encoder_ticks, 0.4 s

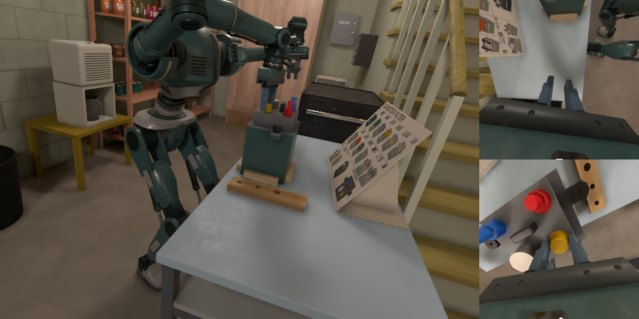R joints 117 23 -106 101 -67 81 73, 421 -54 243, 1 1 -100, -1 -100 -1, 38. L joints 107 77 -75 122 -69 102 -39, 350 298 316, 15 -15 -98, -99 -3 -15, 22. Torso joints 342. Base. Camera 817 -897 433, -45 80 -39, 84 53 13
3382,2313,847,3200,1288,2971,2881,38,3269,2922,1196,3438,1259,3212,1606,22,342,0,0,2048

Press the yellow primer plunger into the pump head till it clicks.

3421,2393,873,3253,1293,2982,2869,38,3269,2921,1196,3439,1259,3212,1608,22,342,0,0,2048
